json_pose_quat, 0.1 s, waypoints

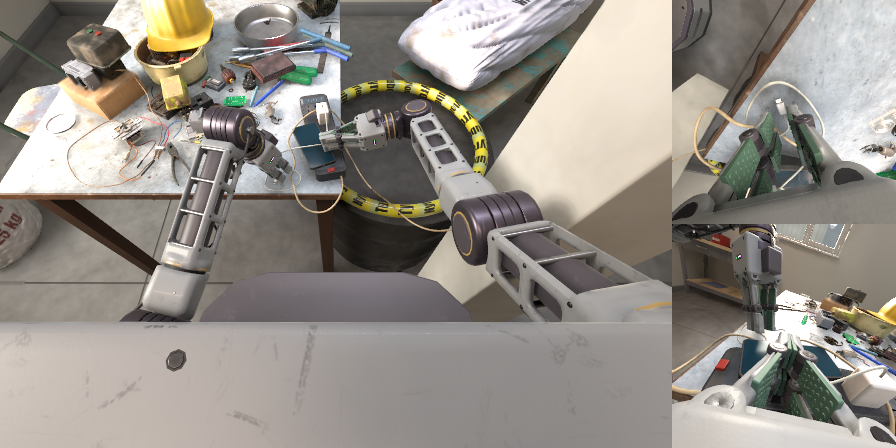R 666 23 810, -10 97 -23, 99 11 1, 0. L 600 150 776, 31 -22 -93, 57 82 -1, 20. Camera 88 0 1412, 48 0 -88, 0 -100 0
{"right": {"position": [0.666, 0.023, 0.810], "rotation": [0.460, -0.521, -0.584, -0.419], "gripper": 0.000}, "left": {"position": [0.600, 0.150, 0.776], "rotation": [0.182, 0.292, 0.937, -0.060], "gripper": 0.020}}

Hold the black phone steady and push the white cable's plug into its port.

{"right": {"position": [0.662, 0.022, 0.792], "rotation": [0.455, -0.532, -0.588, -0.405]}, "left": {"position": [0.601, 0.150, 0.767], "rotation": [0.177, 0.297, 0.937, -0.057]}}
